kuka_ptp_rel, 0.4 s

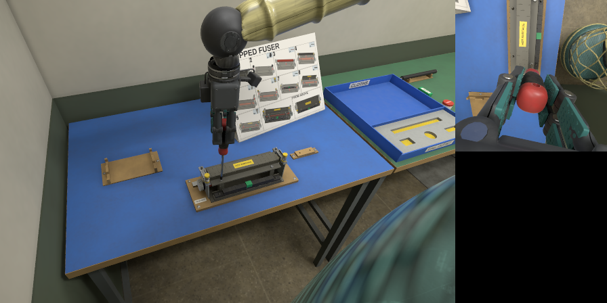R joints 123 54 54 128 -80 -73 7, 575 -222 242, 0 0 -100, -85 52 0, 31. Torso joints 702. Base. Camera 174 101 671, 55 -47 -69, -63 -78 3

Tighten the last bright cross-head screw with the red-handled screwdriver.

PTP_REL {A1 -1.91, A2 0.19, A3 2.30, A4 -0.40, A5 -0.29, A6 -1.32, A7 -43.75}
GRIP(21.7)
